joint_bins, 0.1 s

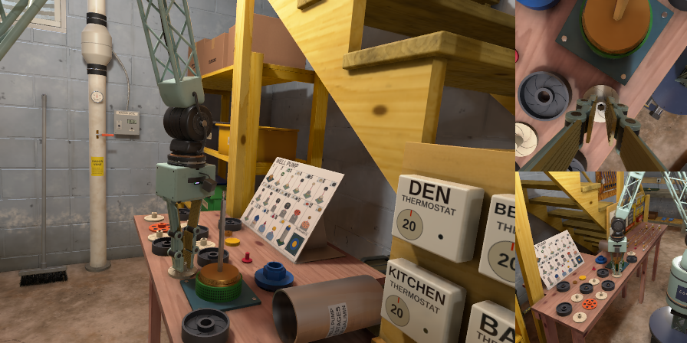R joints 59 26 135 1 19 94, 297 -449 35, 0 0 -100, -44 90 0, 16. Torso joints 15. Camera -472 -287 386, 90 -41 -15, -40 -91 7

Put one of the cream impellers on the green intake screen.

128 126 127 128 131 128 13 128
